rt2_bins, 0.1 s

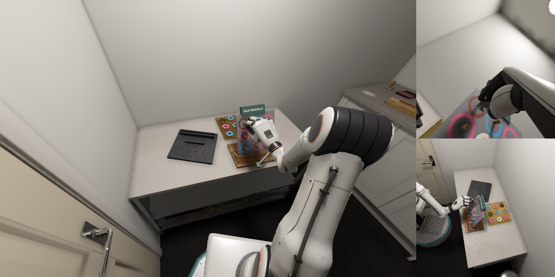R 714 33 245, 82 36 -44, 30 39 87, 0, tips 21 57 176, 34 77 178, 9 71 177, -15 59 85, -31 58 77. Base. Head 8 45. Camera 23 167 799, 71 10 -70, 13 -99 0

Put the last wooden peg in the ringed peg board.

0 129 129 128 128 128 128 255 128 128 128 128 128 128 128 128 128 128 128 128 128 128 128 128 128 128 128 128
